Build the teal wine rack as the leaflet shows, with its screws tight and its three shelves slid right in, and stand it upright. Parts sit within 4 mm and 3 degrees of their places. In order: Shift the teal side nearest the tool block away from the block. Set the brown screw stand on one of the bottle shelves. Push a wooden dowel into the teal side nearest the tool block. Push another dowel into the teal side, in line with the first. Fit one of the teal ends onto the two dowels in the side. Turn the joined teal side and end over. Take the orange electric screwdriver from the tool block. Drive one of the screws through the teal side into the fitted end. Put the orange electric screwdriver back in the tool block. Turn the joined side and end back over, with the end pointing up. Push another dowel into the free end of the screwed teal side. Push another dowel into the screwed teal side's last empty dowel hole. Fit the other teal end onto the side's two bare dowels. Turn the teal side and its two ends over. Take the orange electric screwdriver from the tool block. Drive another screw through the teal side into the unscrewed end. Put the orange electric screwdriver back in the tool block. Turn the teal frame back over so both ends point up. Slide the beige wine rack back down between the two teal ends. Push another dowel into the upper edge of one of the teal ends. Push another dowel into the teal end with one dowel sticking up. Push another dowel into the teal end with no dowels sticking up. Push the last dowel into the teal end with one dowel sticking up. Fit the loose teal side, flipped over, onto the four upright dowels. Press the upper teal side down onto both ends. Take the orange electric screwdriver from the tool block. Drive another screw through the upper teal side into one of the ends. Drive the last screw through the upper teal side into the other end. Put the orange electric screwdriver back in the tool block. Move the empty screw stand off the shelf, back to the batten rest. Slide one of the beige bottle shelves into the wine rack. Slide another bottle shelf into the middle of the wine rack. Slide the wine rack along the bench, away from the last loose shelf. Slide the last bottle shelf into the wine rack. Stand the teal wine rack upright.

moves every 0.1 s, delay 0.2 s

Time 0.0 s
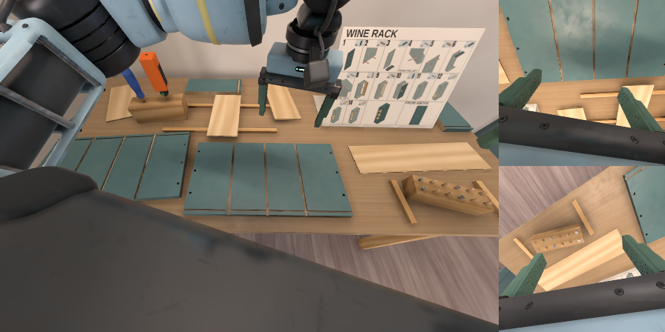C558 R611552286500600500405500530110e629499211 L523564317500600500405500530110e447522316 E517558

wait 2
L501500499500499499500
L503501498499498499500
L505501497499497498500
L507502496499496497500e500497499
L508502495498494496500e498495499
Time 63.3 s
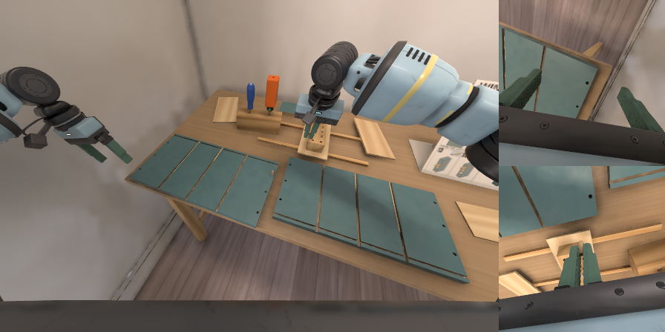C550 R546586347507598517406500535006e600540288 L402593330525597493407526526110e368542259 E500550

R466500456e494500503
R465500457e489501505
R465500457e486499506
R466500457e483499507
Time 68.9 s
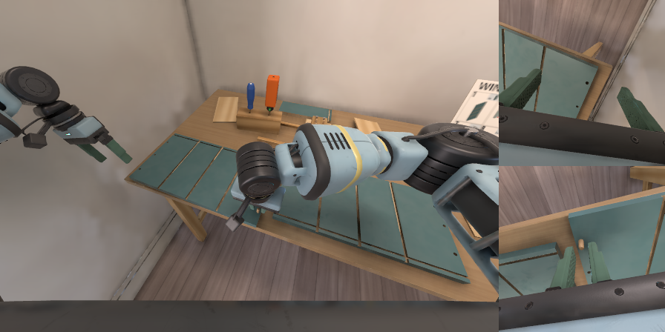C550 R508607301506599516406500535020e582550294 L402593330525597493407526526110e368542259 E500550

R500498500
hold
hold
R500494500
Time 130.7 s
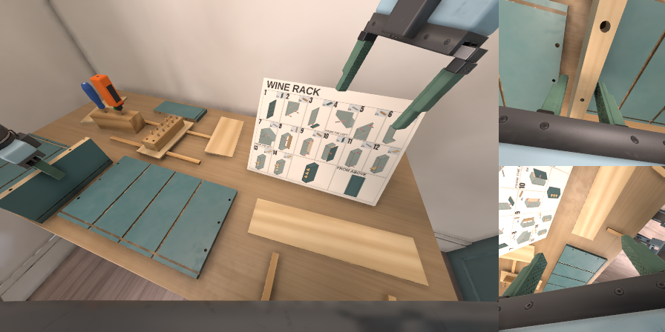C550 R549536309484598494534500406108e616506268 L360594321504600509406500534040e359547239 E500550

L499470497
L499480498
L500490499
L500496500
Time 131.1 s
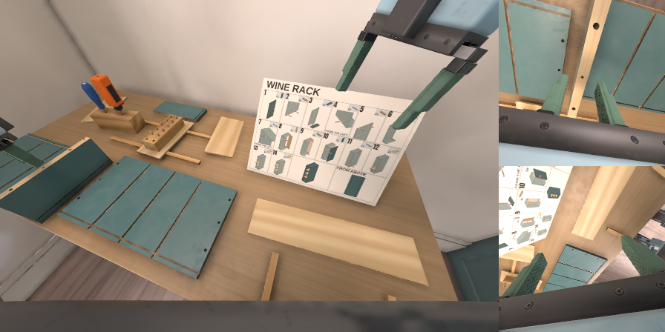C550 R549536309484598494534500406108e616506268 L360581320504600509406500534040e359545240 E500550

hold
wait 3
L500501500
L499502500
hold
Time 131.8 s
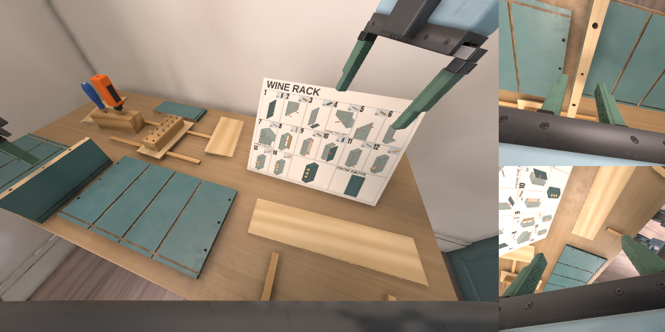C550 R549536309484598494534500406108e616506268 L360580320504600509406500534040e359544240 E500550

hold
hold
L507500497
L515500494
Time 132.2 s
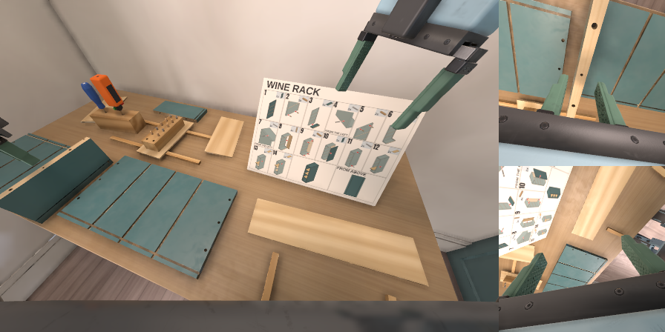C550 R549536309484598494534500406108e616506268 L359581320504600509406500534040e359544240 E500550

L527500490
L538500487
L545500484
L546500483
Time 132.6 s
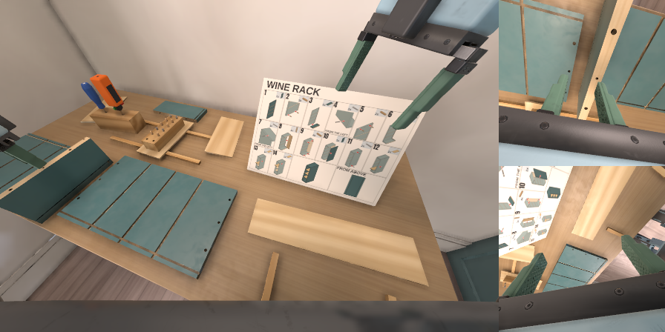C550 R549536309484598494534500406108e616506268 L370581316503600509406500534040e358544236 E500550

L547499482
L547500483e499496499
L546500483e501498503
L543499484e502501507
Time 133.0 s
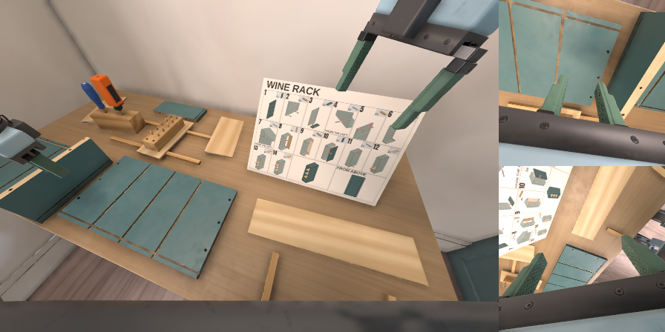C550 R549536309484598494534500406108e616506268 L390581308503600509406500534040e357544235 E500550

L533500488
L520500493
L509500497
hold
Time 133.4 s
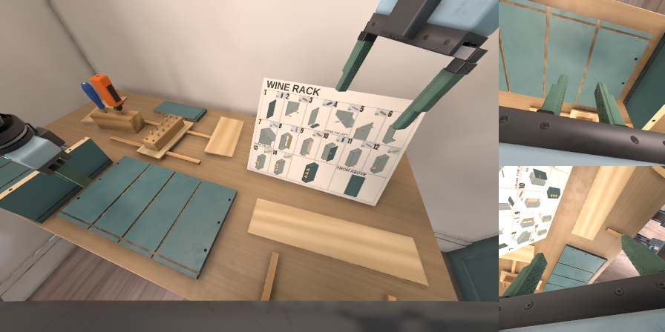C550 R549536309484598494534500406108e616505268 L404580303503600509406500534040e358544237 E500550

L501500500
hold
L500500500
B499501500
B499503500
B498506500
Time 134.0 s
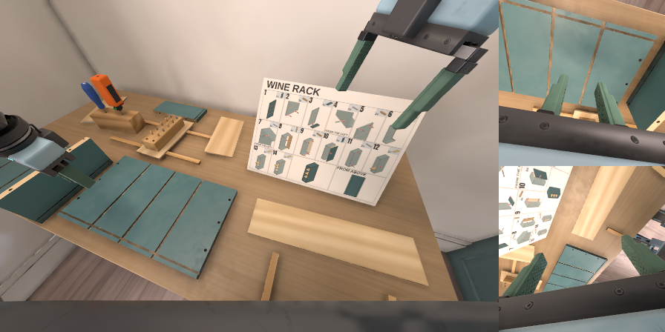C550 R549536309484598494534500406108e616505268 L405581302503600509406500534040e358544237 E500550

B497508499
B495510499
B494512499
B493514499
